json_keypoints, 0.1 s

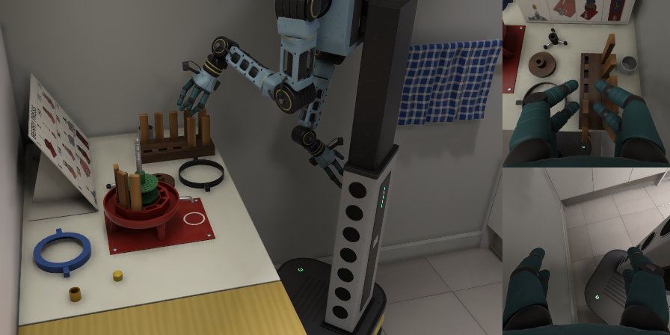R 44 -189 699, -51 -47 -72, -56 82 -13, 112, tips 19 -66 131, 19 66 131, -19 66 131, -19 -66 131. L 456 175 998, 40 41 -82, 72 -70 0, 22, tips 19 19 131, 19 -19 131, -19 -19 131, -19 19 131. Base. Camera -548 1636 1857, 40 -76 -52, -88 -48 3
{"right": {"points": [106.2, -132.8, 785.6, 81.4, -242.7, 707.9, 7.5, -135.1, 690.8], "thumb": [18.6, -65.9, 131.1], "index": [18.6, 65.7, 131.2], "middle": [-18.6, 65.7, 131.2], "ring": [-18.6, -65.7, 131.2]}, "left": {"points": [408.7, 125.5, 1096.1, 471.4, 160.5, 997.7, 441.4, 189.7, 997.9], "thumb": [18.6, 19.3, 131.3], "index": [18.6, -18.8, 130.9], "middle": [-18.6, -18.5, 131.0], "ring": [-18.6, 18.6, 130.9]}, "base": [0.0, 0.0, 0.000]}

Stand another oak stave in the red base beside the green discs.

{"right": {"points": [106.3, -132.8, 785.6, 81.5, -242.8, 708.0, 7.6, -135.2, 690.7]}, "left": {"points": [407.5, 125.0, 1086.3, 471.3, 159.4, 988.4, 441.6, 188.8, 988.3], "thumb": [18.6, 18.8, 131.3], "middle": [-18.6, -18.5, 131.1]}, "base": [0.1, 0.0, 0.000]}
